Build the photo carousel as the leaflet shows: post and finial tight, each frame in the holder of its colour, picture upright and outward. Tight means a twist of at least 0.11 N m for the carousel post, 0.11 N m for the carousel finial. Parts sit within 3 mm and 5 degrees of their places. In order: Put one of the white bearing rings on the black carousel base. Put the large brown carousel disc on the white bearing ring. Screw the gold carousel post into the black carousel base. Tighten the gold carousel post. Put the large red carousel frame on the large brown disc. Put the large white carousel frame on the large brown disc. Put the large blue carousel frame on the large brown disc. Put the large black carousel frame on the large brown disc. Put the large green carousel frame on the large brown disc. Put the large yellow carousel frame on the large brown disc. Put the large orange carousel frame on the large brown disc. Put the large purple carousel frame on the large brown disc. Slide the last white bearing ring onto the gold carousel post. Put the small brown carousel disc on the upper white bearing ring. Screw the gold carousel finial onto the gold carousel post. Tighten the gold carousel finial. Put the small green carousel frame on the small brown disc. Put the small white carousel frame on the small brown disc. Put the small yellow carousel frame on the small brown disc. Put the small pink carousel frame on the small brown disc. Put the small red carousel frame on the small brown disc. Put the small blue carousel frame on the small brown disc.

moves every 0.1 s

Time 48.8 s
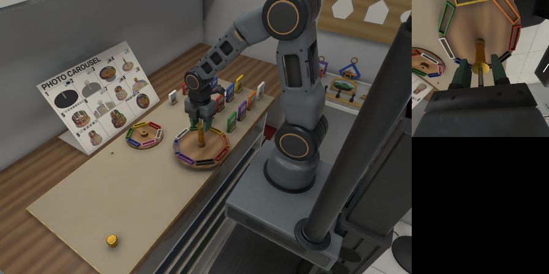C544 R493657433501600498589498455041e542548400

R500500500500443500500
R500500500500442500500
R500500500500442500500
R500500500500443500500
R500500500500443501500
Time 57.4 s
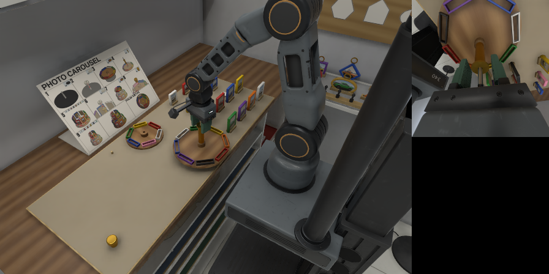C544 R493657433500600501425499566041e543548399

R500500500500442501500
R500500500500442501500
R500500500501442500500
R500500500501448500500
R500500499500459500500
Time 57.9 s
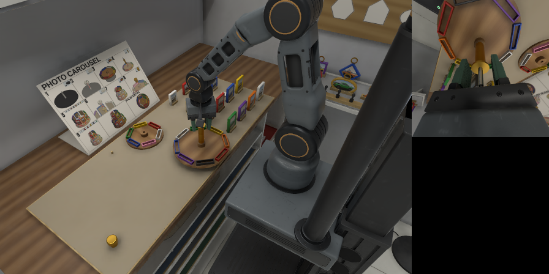C544 R493657433498600500403498474041e543547399

R500500500500474500487
R500500500500488500500
hold
hold
hold
hold
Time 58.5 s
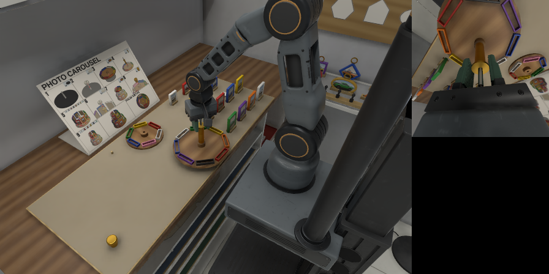C544 R493657433498600500409498459031e543547399

R500500500500506500496
R500500500500517500500
R500500500500532500500
R500500500500546500500
R500500500500555500500
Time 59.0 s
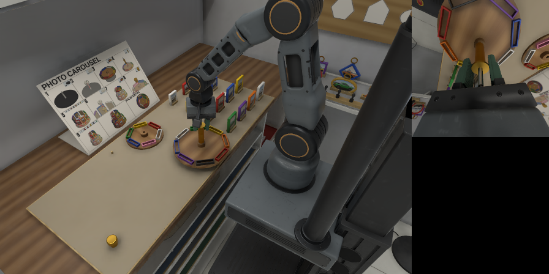C544 R493657433498600501400498500031e543547399

R500500500499557500500
R500500500499557500500
R500500500500558500500
R500500500500558500500
R500500500499559500500
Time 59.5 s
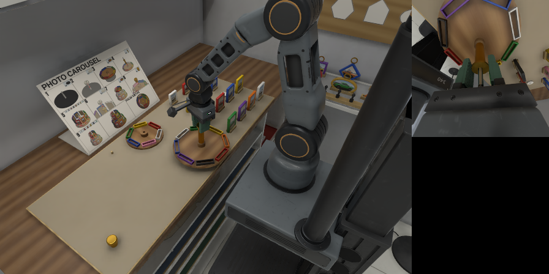C544 R493657433500600502449498586031e543547399

R500500500499559500500
R501500500499558500500
R501500500499559500500
R500500500499558500500
R500500500499558500500
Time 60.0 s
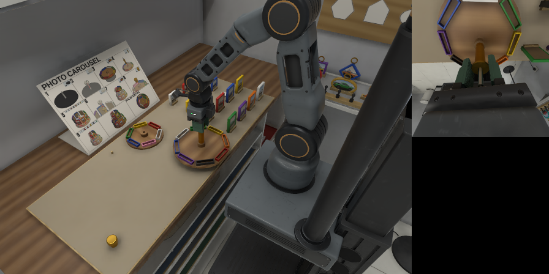C544 R493657433501600501549498587031e542548399

R500500500499559500500
R500500500499559500500
R500500500499559500500
R500500501500557500500
R500500501500558500500
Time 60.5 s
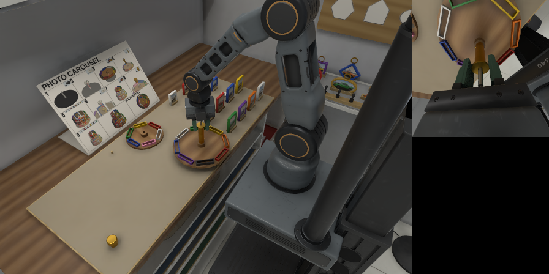C544 R493657433502600499600498501031e542548400

R501500501500558500500
R501500500500559500500
R501500500500558500500
R501500500500558500500
R501500500500559500500
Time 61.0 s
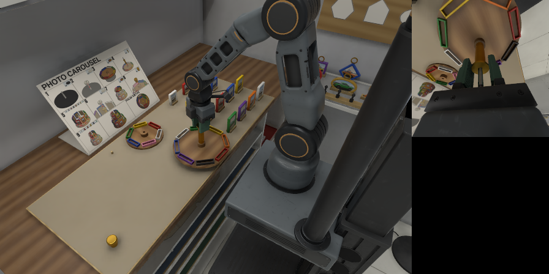C544 R493657433500600498551498414031e542548400

R501500500500559500500
R501500500499552500500
R501500500499541500500
R501500500500526500500
R501500500500512500500
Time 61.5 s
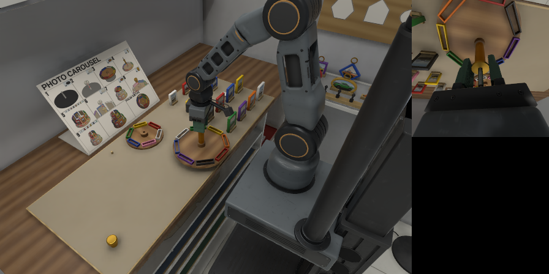C544 R493657433498600499472498404031e543548400

hold
hold
R501500500500499500514
R501500500500499500510
hold
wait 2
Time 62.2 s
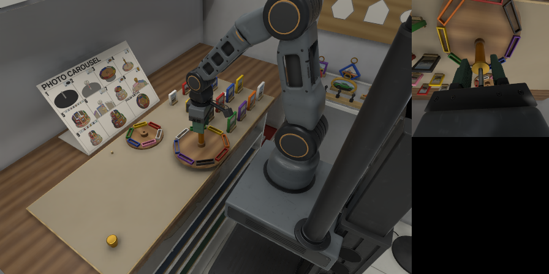C544 R493657433498600499469498405043e543548400

hold
R500500500500498500500
R500500500500488500500
R500500500500476500500
R500500500500461500500
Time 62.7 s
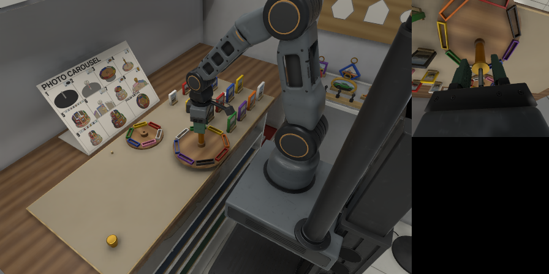C544 R493657433498600498486498401041e543548400

R500500500500450500500
R500500500500445500500
R500500500500443500500
R500500500500443500500
R500500500500442500500
